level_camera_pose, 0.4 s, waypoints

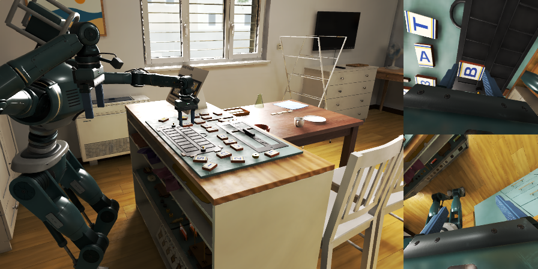R -317 225 814, 0 100 0, 7 0 -100, 110. L -80 465 1399, 0 100 0, -90 0 -44, 55. Base. Camera 522, 0 36 93, 100 0 0
R421556454500600500507500400110 L480616600500600500410500456055 B500500500

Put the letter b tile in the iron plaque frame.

L479621599500600500411500455049
